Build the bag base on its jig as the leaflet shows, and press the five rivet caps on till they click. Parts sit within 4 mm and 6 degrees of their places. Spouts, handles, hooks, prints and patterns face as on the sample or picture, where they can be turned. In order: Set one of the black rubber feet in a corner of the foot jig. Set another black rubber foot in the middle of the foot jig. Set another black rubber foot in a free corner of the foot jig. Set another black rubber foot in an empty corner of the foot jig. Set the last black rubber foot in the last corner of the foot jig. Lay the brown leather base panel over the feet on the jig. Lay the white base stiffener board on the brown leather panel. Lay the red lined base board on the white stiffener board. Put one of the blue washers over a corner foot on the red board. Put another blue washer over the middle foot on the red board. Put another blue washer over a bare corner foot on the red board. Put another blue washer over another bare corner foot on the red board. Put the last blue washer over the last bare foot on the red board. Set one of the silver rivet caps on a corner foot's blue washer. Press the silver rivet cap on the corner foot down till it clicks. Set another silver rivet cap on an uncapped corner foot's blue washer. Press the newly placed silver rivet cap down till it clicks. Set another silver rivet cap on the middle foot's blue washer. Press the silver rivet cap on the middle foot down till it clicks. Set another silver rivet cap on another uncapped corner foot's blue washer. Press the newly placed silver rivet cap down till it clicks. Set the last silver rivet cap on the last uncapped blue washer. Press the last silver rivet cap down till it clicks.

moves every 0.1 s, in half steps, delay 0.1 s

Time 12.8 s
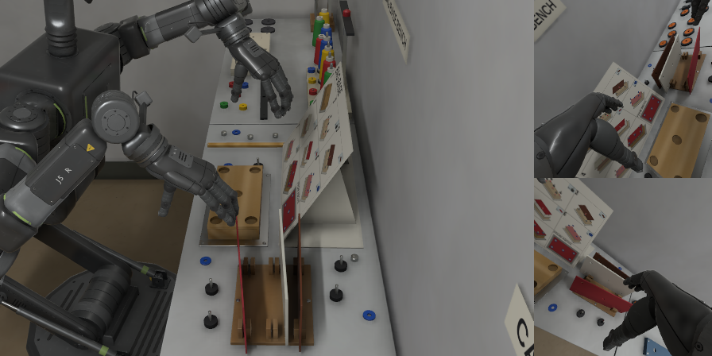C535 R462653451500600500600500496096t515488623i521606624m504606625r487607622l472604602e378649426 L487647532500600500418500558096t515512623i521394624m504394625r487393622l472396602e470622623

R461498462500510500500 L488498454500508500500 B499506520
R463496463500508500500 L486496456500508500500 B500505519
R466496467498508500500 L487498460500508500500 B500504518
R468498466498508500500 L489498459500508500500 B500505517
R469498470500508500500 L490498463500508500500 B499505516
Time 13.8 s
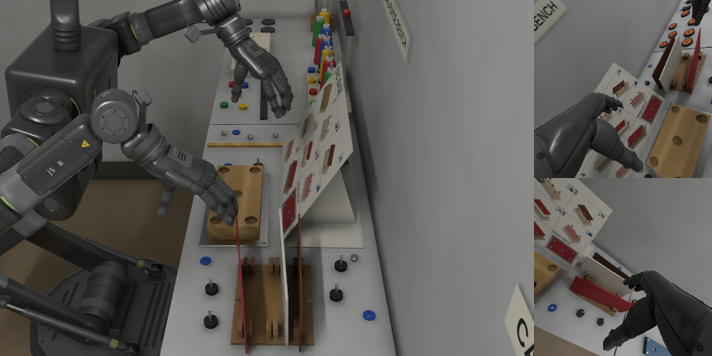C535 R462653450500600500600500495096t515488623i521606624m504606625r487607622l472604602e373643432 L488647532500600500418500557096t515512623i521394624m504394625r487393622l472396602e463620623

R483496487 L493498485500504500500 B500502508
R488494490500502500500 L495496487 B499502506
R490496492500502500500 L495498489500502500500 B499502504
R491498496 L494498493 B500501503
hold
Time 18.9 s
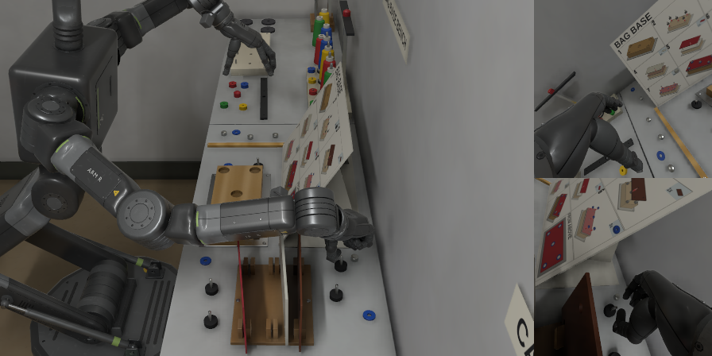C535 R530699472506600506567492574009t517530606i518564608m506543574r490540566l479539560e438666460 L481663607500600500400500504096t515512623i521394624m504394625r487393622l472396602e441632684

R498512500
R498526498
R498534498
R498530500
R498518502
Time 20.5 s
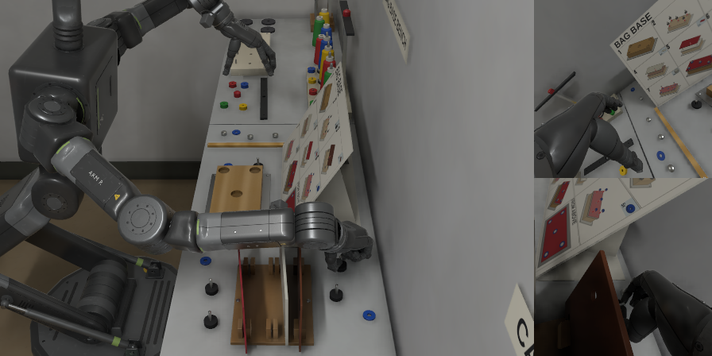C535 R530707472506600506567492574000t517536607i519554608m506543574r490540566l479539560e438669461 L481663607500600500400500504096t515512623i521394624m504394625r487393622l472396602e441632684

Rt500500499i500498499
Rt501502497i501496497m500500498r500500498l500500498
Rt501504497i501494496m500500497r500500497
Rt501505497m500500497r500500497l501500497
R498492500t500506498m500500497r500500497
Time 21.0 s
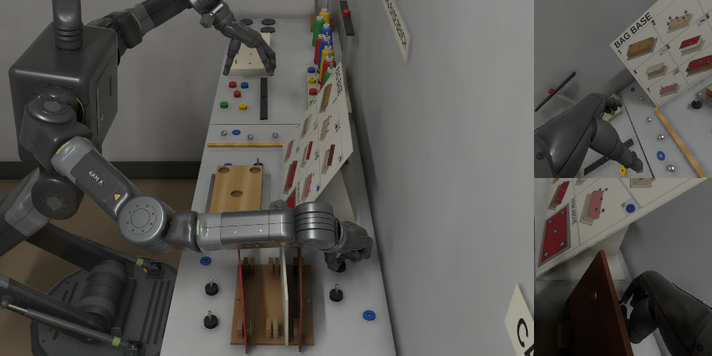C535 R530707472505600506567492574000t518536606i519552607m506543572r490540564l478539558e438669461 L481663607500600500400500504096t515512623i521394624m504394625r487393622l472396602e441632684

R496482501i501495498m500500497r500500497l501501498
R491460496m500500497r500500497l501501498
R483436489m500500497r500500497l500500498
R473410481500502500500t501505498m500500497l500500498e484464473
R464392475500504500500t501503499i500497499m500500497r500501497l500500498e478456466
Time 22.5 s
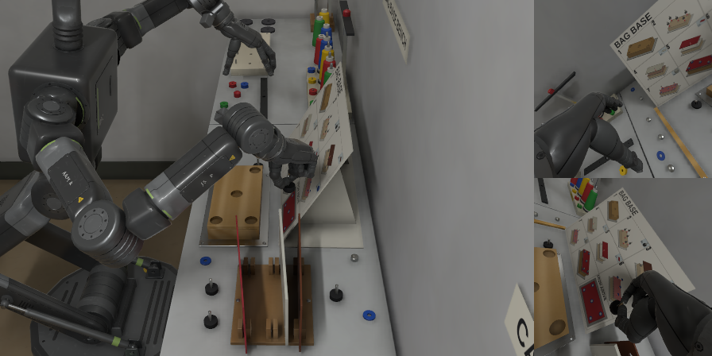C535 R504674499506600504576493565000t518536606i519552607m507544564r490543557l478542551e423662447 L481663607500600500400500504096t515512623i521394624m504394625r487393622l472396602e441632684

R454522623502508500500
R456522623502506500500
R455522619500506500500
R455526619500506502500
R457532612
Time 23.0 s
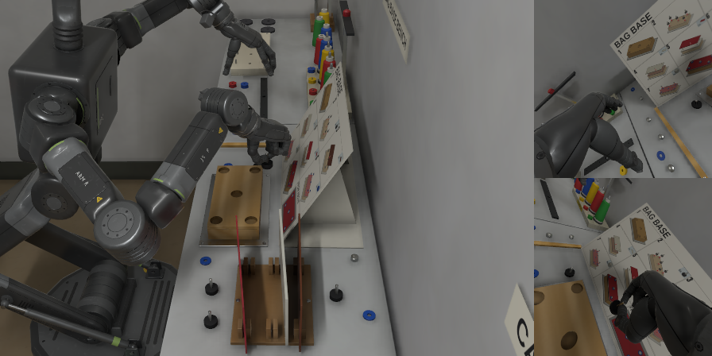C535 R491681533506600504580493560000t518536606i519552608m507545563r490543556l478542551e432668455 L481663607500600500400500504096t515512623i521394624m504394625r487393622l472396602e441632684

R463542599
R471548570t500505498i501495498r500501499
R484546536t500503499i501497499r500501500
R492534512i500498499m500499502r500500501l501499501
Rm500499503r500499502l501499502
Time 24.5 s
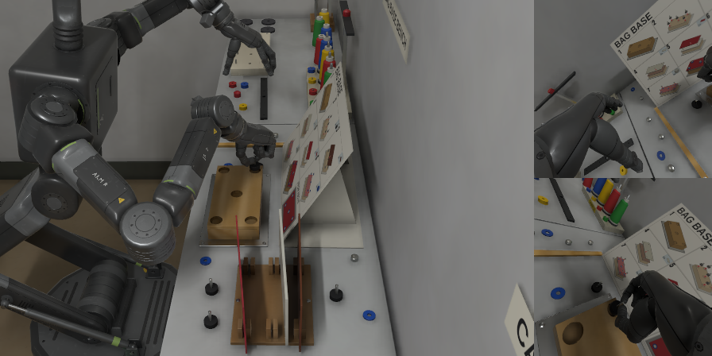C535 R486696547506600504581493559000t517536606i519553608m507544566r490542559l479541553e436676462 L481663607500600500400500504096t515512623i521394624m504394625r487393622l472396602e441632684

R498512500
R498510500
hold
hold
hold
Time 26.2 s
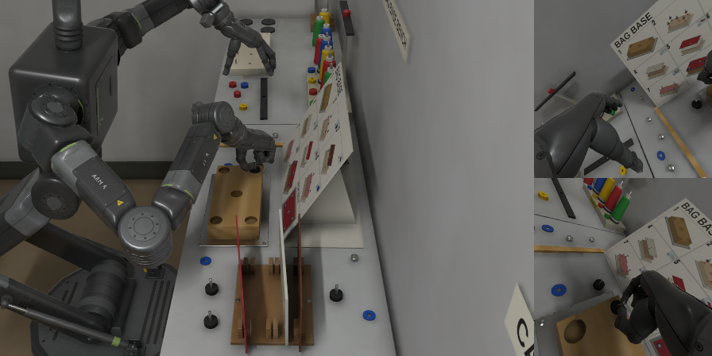C535 R486698547506600504581493559000t517534606i519554608m507544566r490542559l479541553e435677461 L481663607500600500400500504096t515512623i521394624m504394625r487393622l472396602e441632684

R494460475t500493501i499510500m500499503r500500502l500499502
R488452447t500495501m500499505l500500503
R483454414t500498500m500500506l500500503
R476462391r500500502l500500503
R473468377m499500503
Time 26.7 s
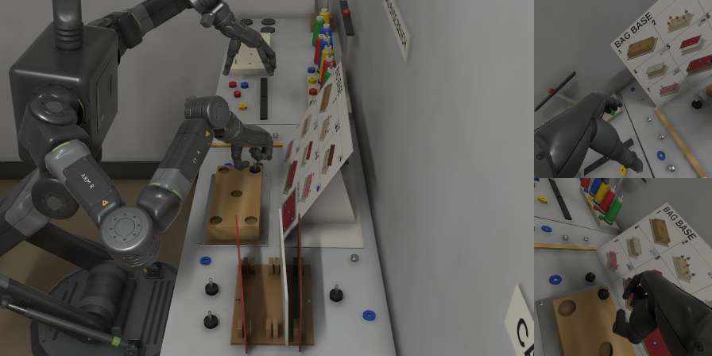C535 R483688531506600504581492559010t517529607i518565608m507544572r490542561l478540556e425670450 L481663607500600500400500504096t515512623i521394624m504394625r487393622l472396602e441632684

R474472375i499500500r500500502
R475474377m500500501r500500502l500500501
R475474377500506502500r500500502
R475472379500524502500
R475474379500544500500r500499501l501499501
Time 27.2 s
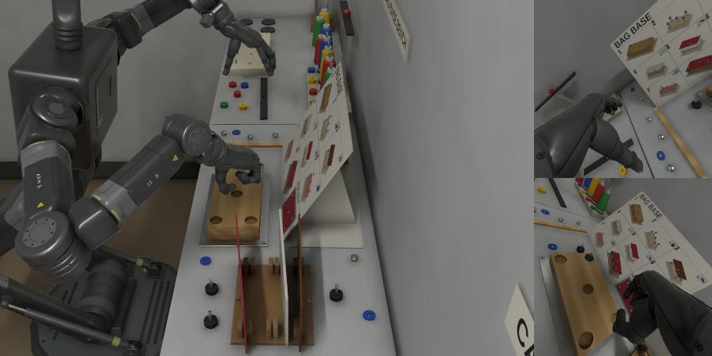C535 R477682503506600504582492556010t517529607i517565608m506544574r490541564l478540558e403660437 L481663607500600500400500504096t515512623i521394624m504394625r487393622l472396602e441632684

R475476389498554500500r500499501
R477478397498558500500
R479478406500560500500r500499501
R480480412500562500500r500500501
R482480418498562500500
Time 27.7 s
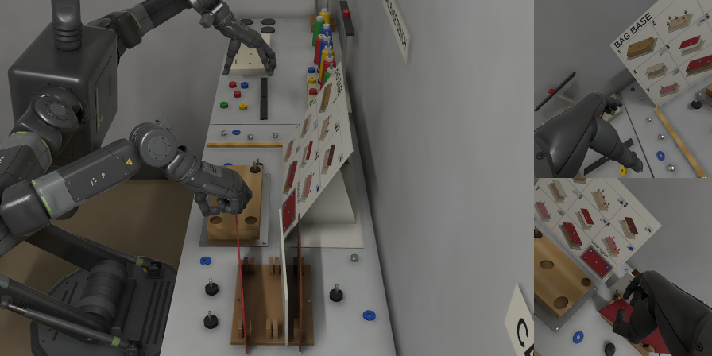C535 R472677475508600501599492511010t517529607i517565608m506544574r490540566l479539559e378644433 L481663607500600500400500504096t515512623i521394624m504394625r487393622l472396602e441632684

R484482418498560500500e470486503
R484482418498560500500e478490503
R482482420500560500500
R482488418500562500500
R484496418498562500500
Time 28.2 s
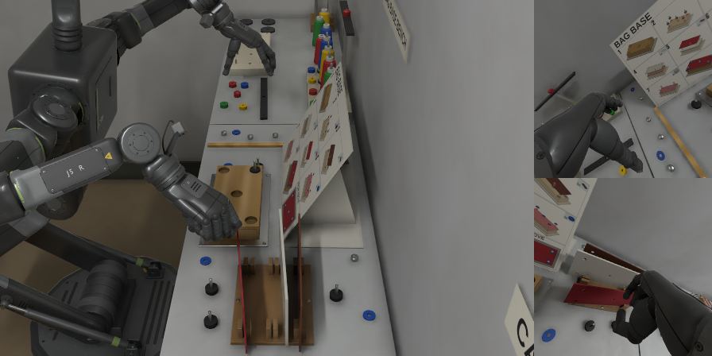C535 R467673452507600497588493454010t517529607i517565608m506544574r490540566l479539559e369638434 L481663607500600500400500504096t515512623i521394624m504394625r487393622l472396602e441632684

R485524423498560500500
R486554436498560500500
R490584455498558500500
R495600479500552500500
R499594496500536500500
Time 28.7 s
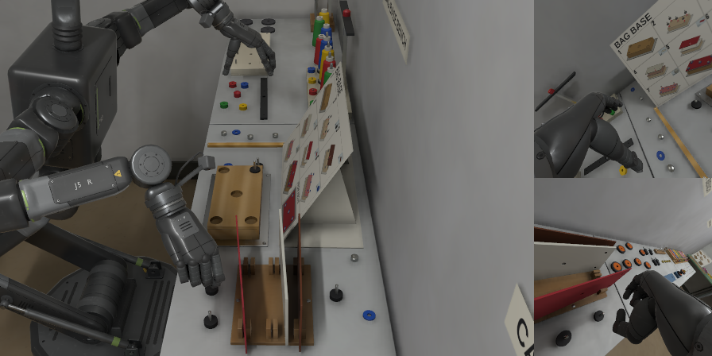C535 R464685438504600494558493419010t517529607i517565608m506544574r490540566l479539559e371639434 L481663607500600500400500504096t515512623i521394624m504394625r487393622l472396602e441632684

R498574502498520500500
R498544502498508500500
R498522502
hold
R498498502500500500500
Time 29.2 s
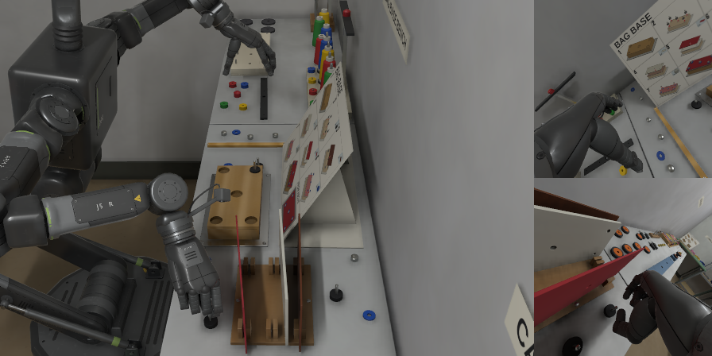C535 R464700437503600493546492412010t517529607i517565608m506544574r490540566l479539559e377644433 L481663607500600500400500504096t515512623i521394624m504394625r487393622l472396602e441632684

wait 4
R499496504
hold
hold
hold
R500512502
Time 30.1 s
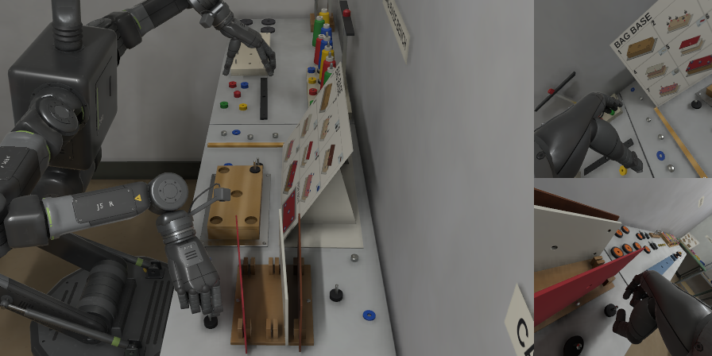C535 R464699437503600493546492412010t517529607i517565608m506544574r490540566l479539559e377644433 L481663607500600500400500504096t515512623i521394624m504394625r487393622l472396602e441632684

R500528500
R498536500
R498532502
R498518502
hold
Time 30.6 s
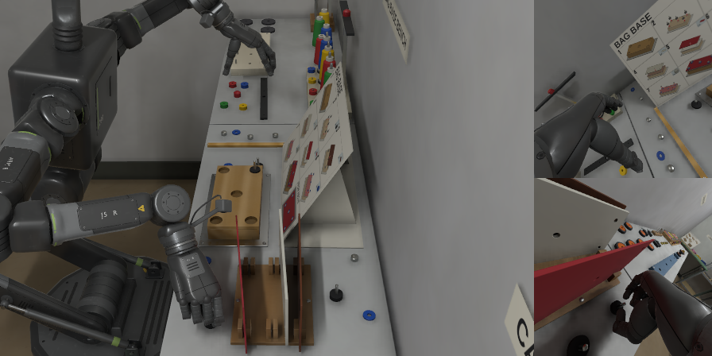C535 R464707437503600493546493412010t517529607i517565608m506544574r490540566l479539559e378645433 L481663607500600500400500504096t515512623i521394624m504394625r487393622l472396602e441632684

hold
hold
Rt500505500i501495500
hold
Ri500494500
Ri500494500
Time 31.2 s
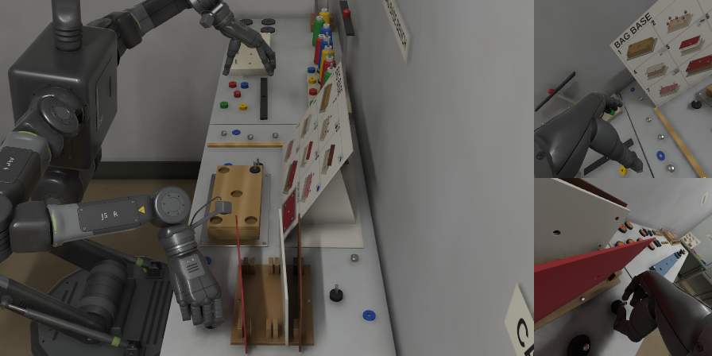C535 R464707437503600493546493412003t517534607i518560608m506544574r490540566l479539559e378645433 L481663607500600500400500504096t515512623i521394624m504394625r487393622l472396602e441632684

Rt500501500i500494500
Rt500502500i501494500
Rt500503500i501495499
Rt500501500i500499499
Rt500501498i500498498r500500499
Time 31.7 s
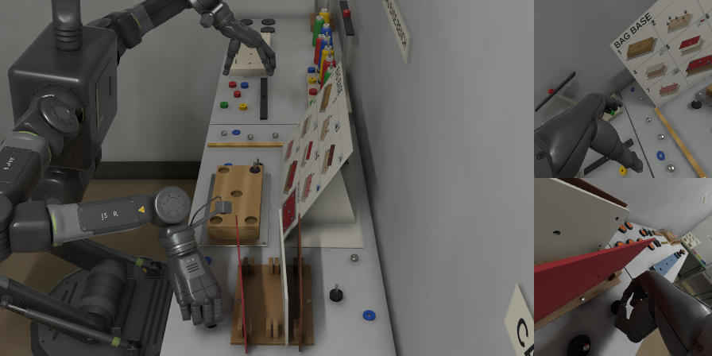C535 R464707437503600493546492412000t517536607i519554609m507544574r490540566l479539559e378645433 L481663607500600500400500504096t515512623i521394624m504394625r487393622l472396602e441632684

Rt501503497i501495497m500500497r500500497l500500498
Rt501505496i501494496
Rt501505498m500500497r500500497l501500497
R498492502t501506498i501494497m500500497r500500497
R497482503m500500497r500500497l501501498
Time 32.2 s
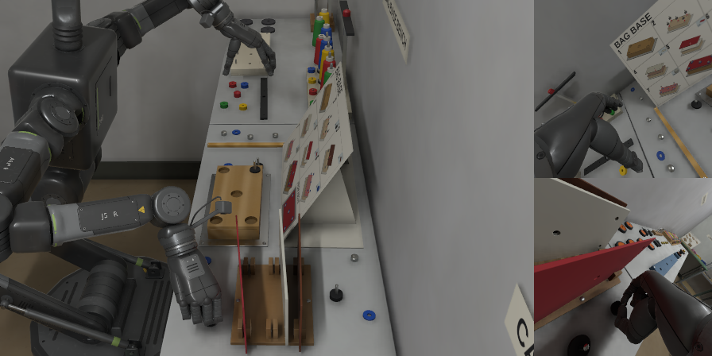C535 R464707437503600493546493412000t518536606i519552607m507544570r490540562l479539556e378645433 L481663607500600500400500504096t515512623i521394624m504394625r487393622l472396602e441632684

R490460502m500500497r500500497l500500498
R478436503m500500497r500500497l500500498
R464412506
R456392512m500500497r500501497l500501498e450460507
R459396536
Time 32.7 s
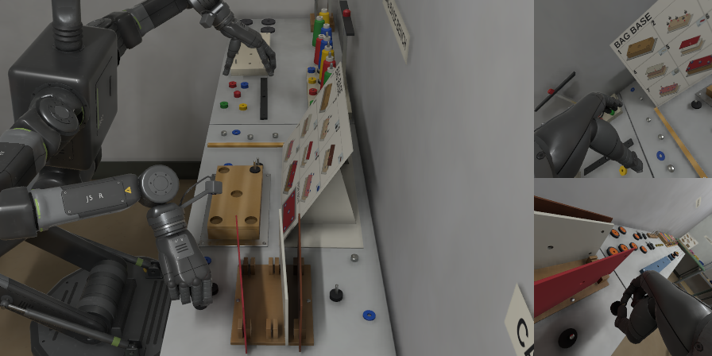C535 R458690438504600493546492412000t518536606i519552608m507544566r491540558l479540553e371638434 L481663607500600500400500504096t515512623i521394624m504394625r487393622l472396602e441632684

R477418573m500500497l500501498
R494452585m500501498r499501499
R504478565
R507496539
R507500529r500502499l500501500
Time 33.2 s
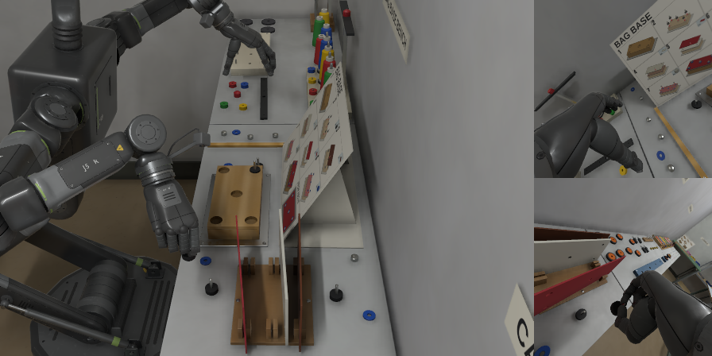C535 R456678453503600493546492412000t518536606i519552608m507545563r490542556l478541551e379644433 L481663607500600500400500504096t515512623i521394624m504394625r487393622l472396602e441632684

R505500530
R505500530
R507500531
R507500531
R507500529e531504501
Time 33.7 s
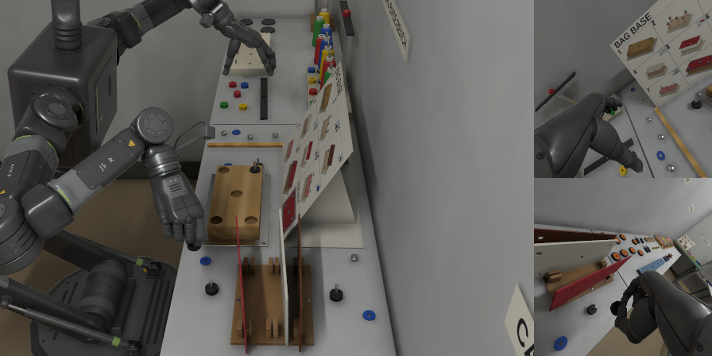C535 R457679460503600493546492412000t518536606i519552608m507545563r490543556l478542551e386650433 L481663607500600500400500504096t515512623i521394624m504394625r487393622l472396602e441632684

R507500529e527484502
R507498531e527472502
R505500534e527472502
R505502532e528474504
R507500531e530478506
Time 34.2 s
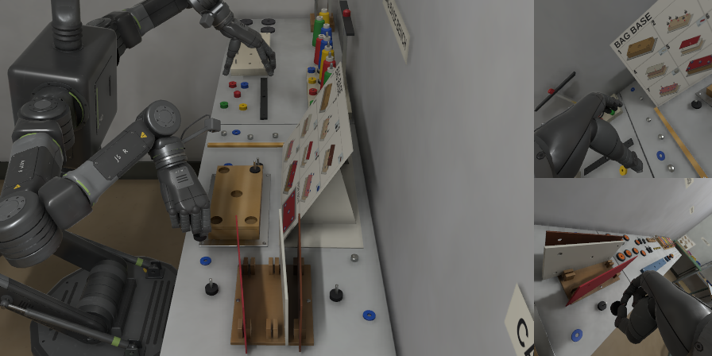C535 R459679467503600493546492412000t518536606i519552608m507545563r490543556l478542551e394647434 L481663607500600500400500504096t515512623i521394624m504394625r487393622l472396602e441632684

R507500531e530478506
R505500532e530478508
R505500532e531476510
R510500545e547468516
R520504580e585454534
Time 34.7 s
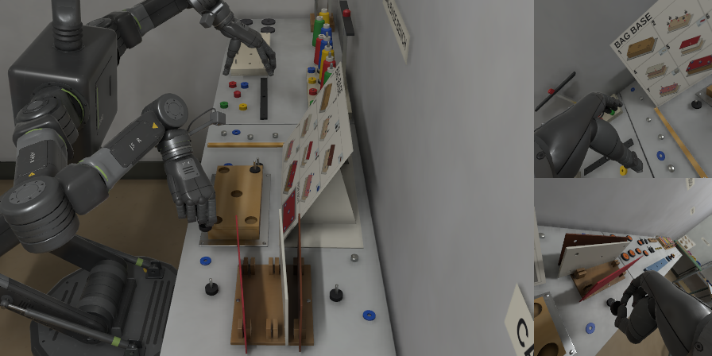C535 R462680476503600493546492412000t518536606i519552608m507545563r490543556l478542551e404640437 L481663607500600500400500504096t515512623i521394624m504394625r487393622l472396602e441632684

R527506611e618440560
R532508626e625426583 Le498496500
R531508630e617412601
R528510627e600406617
R527514621502500500500e581404632
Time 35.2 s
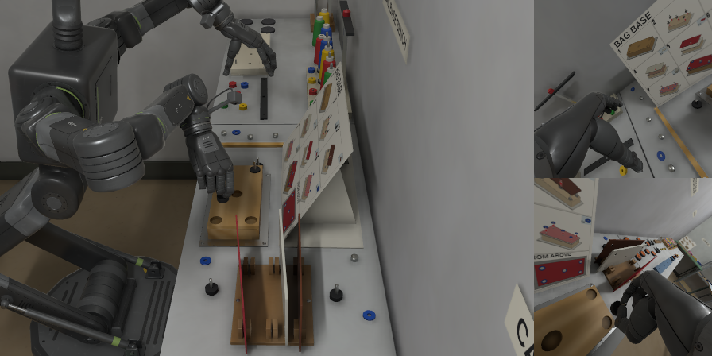C535 R469683503503600493546492412000t518536606i519552608m507545563r490543556l478542551e429626453 L481663607500600500400500504096t515512623i521394624m504394625r487393622l472396602e440632684

R526530607e568434628
R520540582e554478597
R510542547
R502534516
R498518500
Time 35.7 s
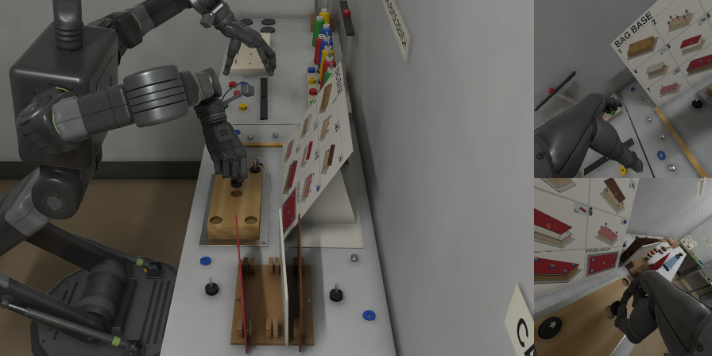C535 R474691524503600493546492412000t518536606i519552608m507545563r490543556l478542551e445613479 L481663607500600500400500504096t515512623i521394624m504394625r487393622l472396602e441632684

hold
hold
hold
hold
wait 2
R497498497
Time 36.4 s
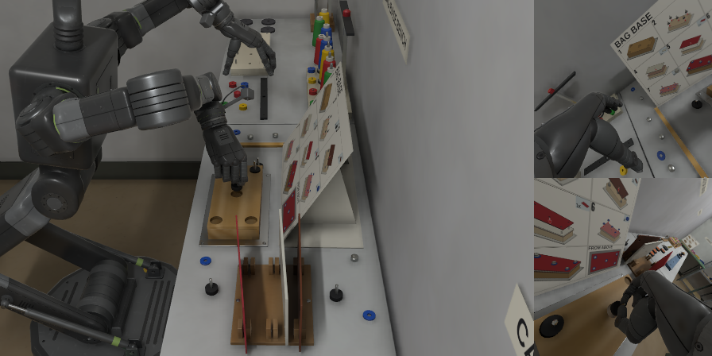C535 R474693524503600494546493412000t518536606i519552608m507545563r490543556l478542551e446615480 L481663607500600500400500504096t515512623i521394624m504394625r487393622l472396602e440632684

hold
hold
hold
R500508498
R498518498
R498520498
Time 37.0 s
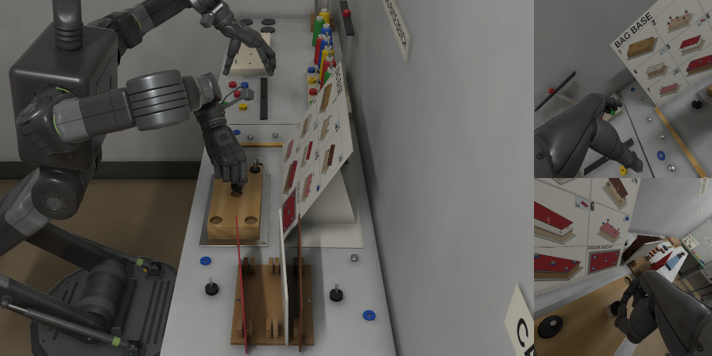C535 R474694523503600494546493412000t518536606i519552608m507545563r490543556l478542551e446615479 L481663607500600500400500504096t515512623i521394624m504394625r487393622l472396602e440632684

R498516498
R498514498
R498512500
R498506500
hold
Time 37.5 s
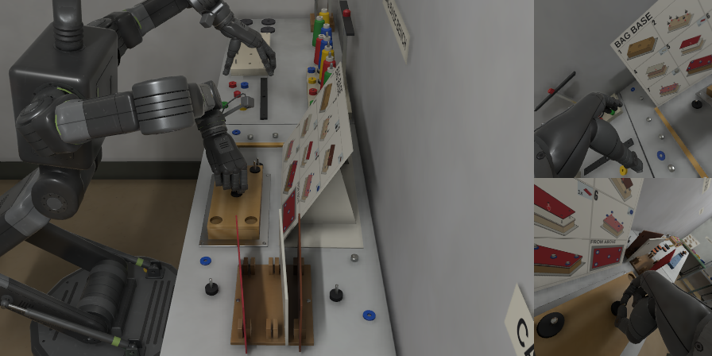C535 R474698523503600493546493412000t518536606i519552608m507545563r490543556l478542551e448618480 L481663607500600500400500504096t515512623i521394624m504394625r487393622l472396602e440632684

hold
R498500498t500503499i500497499
R498502498t500499500i500499500
R500500498i500501500
R498496498t500498500i500502500
R494486499t500498500i500503500
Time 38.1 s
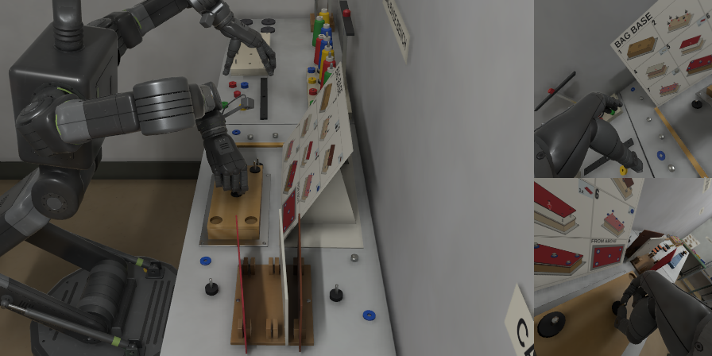C535 R474699523503600494546493412000t517535606i519553608m507545563r490543556l478542551e448618480 L481663607500600500400500504096t515512623i521394624m504394625r487393622l472396602e440632684

R483478498t500497501i499503500
R457478489500504500500t500493501i499510499m500499504r500498504l501498502e486480493
R433486474500508500500t500496501i499509500m500499506r500499503l500499503
R441496437500514500500t500499500m500500506r500498507l501498506
R465504397500518500500m499500506r500500504
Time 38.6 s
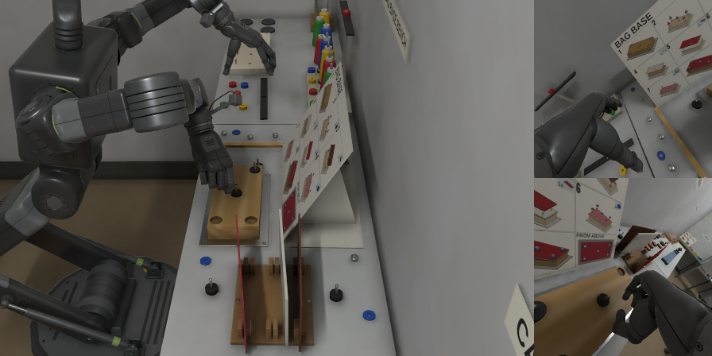C535 R465695520503600494543493410010t517528607i518563608m507544567r490542559l478540554e445615478 L481663607500600500400500504096t515512623i521394624m504394625r487393622l472396602e440632684

R486508374500522500500m499500505r500500504l500500503
R496510370498522500500m500499504r500500502l500500502e418520397
R502508370498524500500m500500502r500500502l500500502e415524412
R503506374498524500500e413530421
R503506374498522498500r500499501e407544422
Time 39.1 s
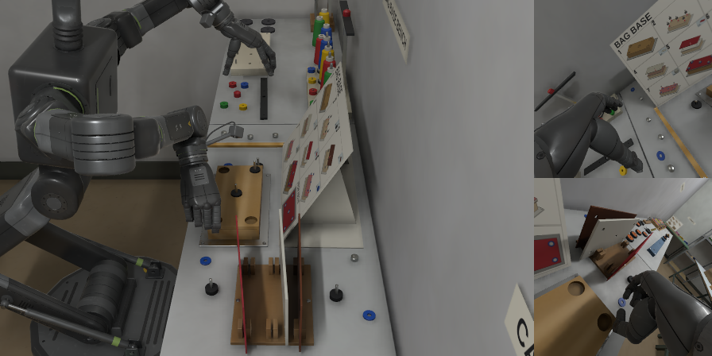C535 R463697489501600493525493403009t517530607i518565608m506543574r490541564l478539559e427620454 L481663607500600500400500504096t515512623i521394624m504394625r487393622l472396602e440632684

R503506374498518498500r500499501e404558429
R502506389500512500500e414560445
R500506410498508500500e432554460
R501502438
R500498463
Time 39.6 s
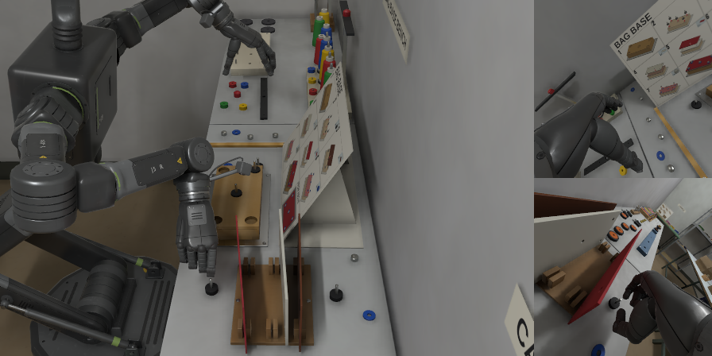C535 R463700460500600493513493401010t517530607i518565608m506544574r490540566l478539559e403635437 L481663607500600500400500504096t515512623i521394624m504394625r487393622l472396602e440631684

R501498485
hold
hold
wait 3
R497496505
hold
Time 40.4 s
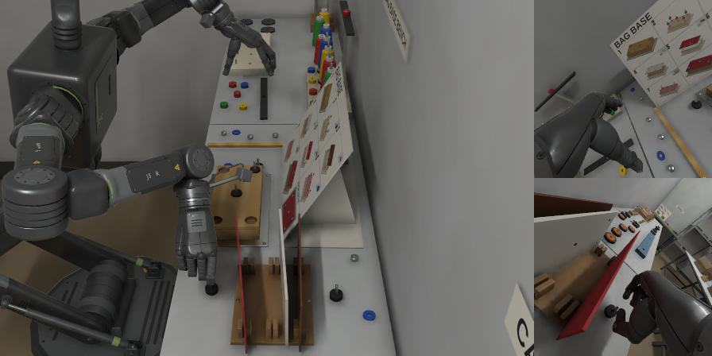C535 R463700458501600492513492401010t517530607i518565608m506544574r490540566l478539559e401636437 L481663607500600500400500504096t515512623i521394624m504394625r487393622l472396602e440631684

hold
hold
R498512502
R498528500e505520497
R498534500
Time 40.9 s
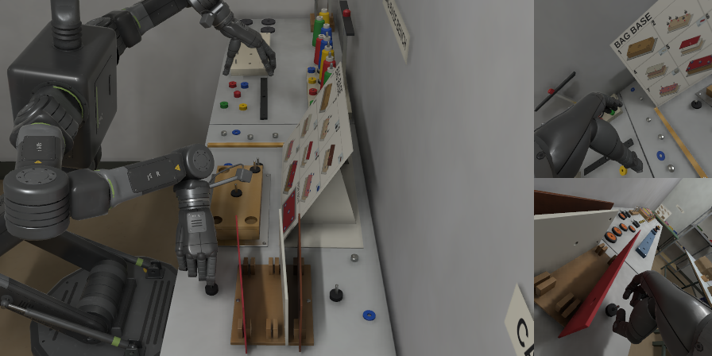C535 R463702458501600492513492401010t517530607i518565608m506544574r490540566l478539559e402637437 L481663607500600500400500504096t515512623i521394624m504394625r487393622l472396602e440632684

R498530500
R498516502
hold
hold
R498498500
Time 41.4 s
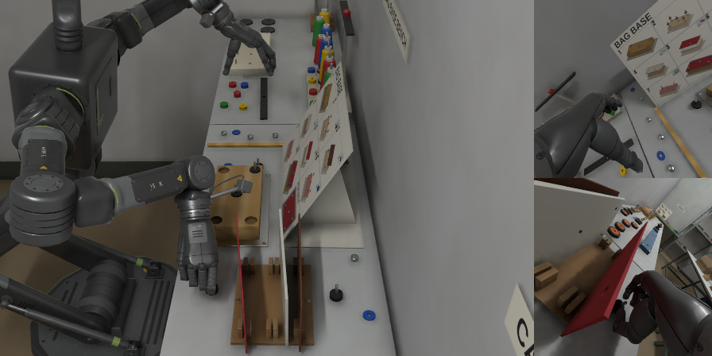C535 R463707458501600492513492401010t517530607i518565608m506544574r490540566l478539559e403639437 L481663607500600500400500504096t515512623i521394624m504394625r487393622l472396602e441632684

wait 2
Rt500503500i500497500
Rt500505500i500495500
Ri500495500
Ri501494500
Ri501494500
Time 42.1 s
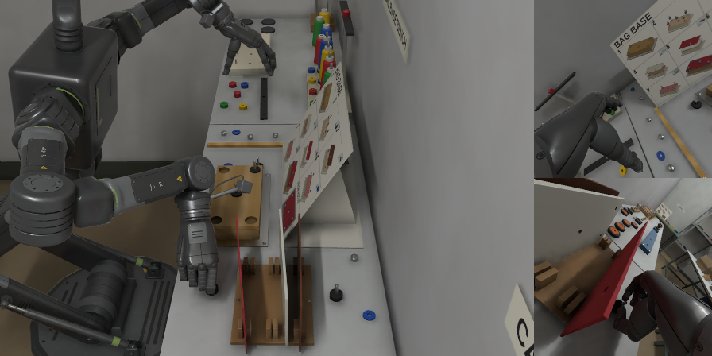C535 R463707458501600492513492401002t517534607i518559608m506544574r490540566l478539559e403639437 L481663607500600500400500504096t515512623i521394624m504394625r487393622l472396602e441632684

Rt500501500i501494500
Rt500502499i500494499
Rt500503499i500496499
Rt500499499i500499499
Rt501501499i501497498m500500499r500500499l500500499
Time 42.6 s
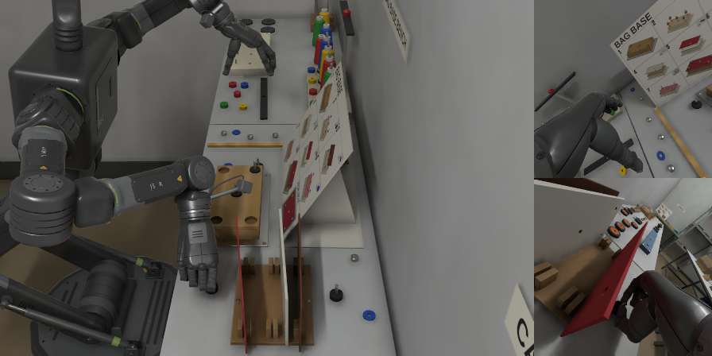C535 R463707458501600492513492401000t517535606i519554608m506544574r490540566l479539559e403639437 L481663607500600500400500504096t515512623i521394624m504394625r487393622l472396602e441632684

Rt501504497i501495496m500500497r500500497l500500497
Rt501506497i501494496m500500497l501500497
R498494502i501494497m500500497r500500497
R496484501m500500497r500500497l501501498
R490468502m500500497l501501498
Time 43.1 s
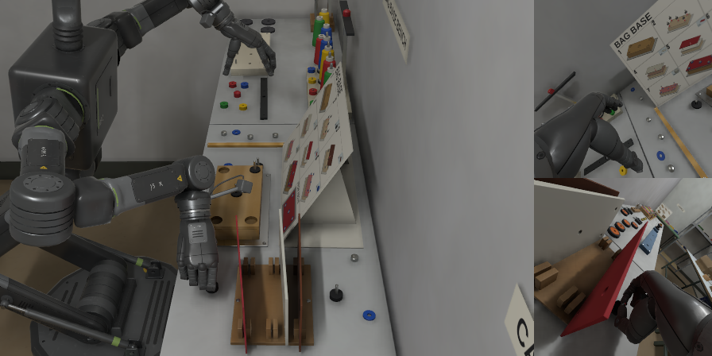C535 R463707458501600492513492401000t518536606i519552607m506544570r490540562l479540556e403639437 L481663607500600500400500504096t515512623i521394624m504394625r487393622l472396602e441632684

R472442502500494500500t500506498m500500497r500500497l500500498
R457422508500486500500m500500497l500500498
R464408531502478500500m500500497r500501497l500500498
R490408557500472500500
R529422584500466500500m500501497l500501498e551442519
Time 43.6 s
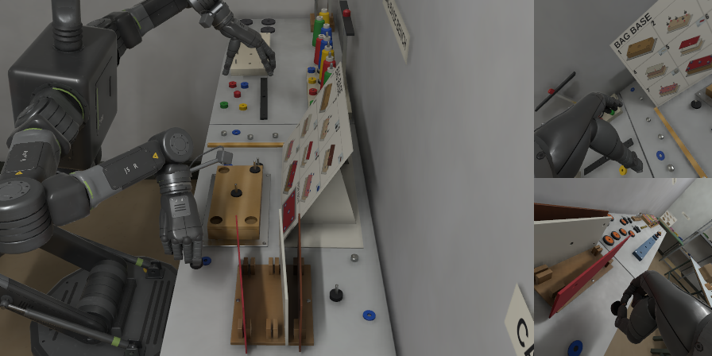C535 R456690462502600493524493403000t517536606i519552608m506544565r490541558l479540553e394640434 L481663607500600500400500504096t515512623i521394624m504394625r487393622l472396602e441632684

R561444597500462500500r499501499e582428535
R576456602500460500500t501505498i501496498r499501499e592430547
R578464603500462500500t501504498l500501499e589436552
R576480602500464500500r500501499
R573504597502468500500t501505498i501495497
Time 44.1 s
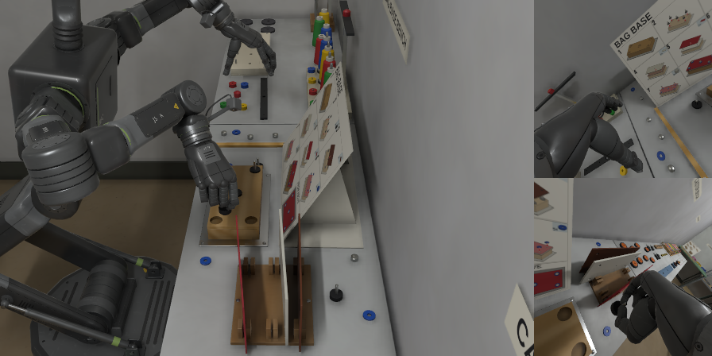C535 R475677489504600493556492418000t517536606i519552608m506545563r490542556l478542551e417622446 L481663607500600500400500504096t515512623i521394624m504394625r487393622l472396602e440632684

R555546572502474500500
R534578544502482500500t501506497i501494496
R514578517e532526515
R503556503
R498528498
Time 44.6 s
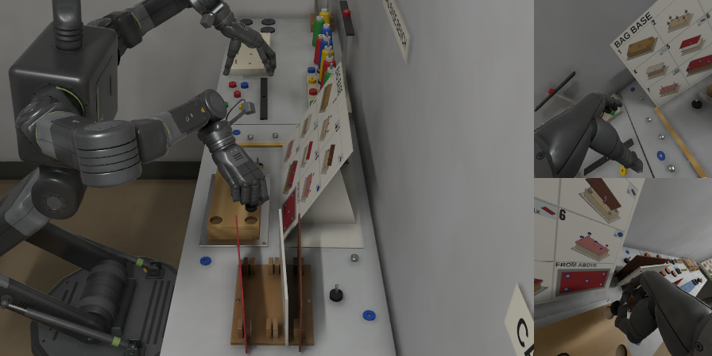C535 R483691499504600494567493426000t518536606i520552608m506545563r490543556l478542551e428624453 L481663607500600500400500504096t515512623i521394624m504394625r487393622l472396602e440632684

hold
hold
R498498500
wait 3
R498498498
hold
hold
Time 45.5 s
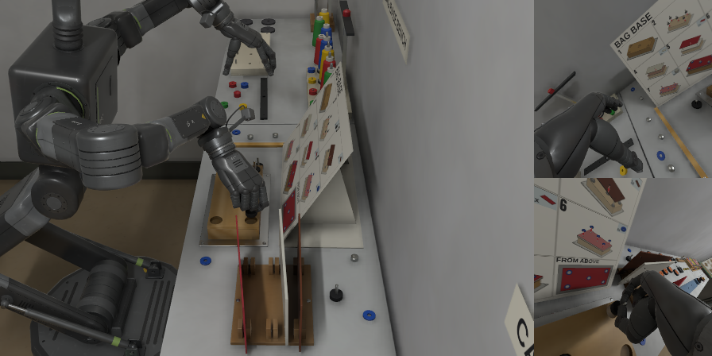C535 R483693499505600495567493426000t518536606i520552608m506545563r490543556l478542551e429626453 L481663607500600500400500504096t515512623i521394624m504394625r487393622l472396602e440632684

hold
R498508500
R496516501
R496520501
R498516500
R498514500
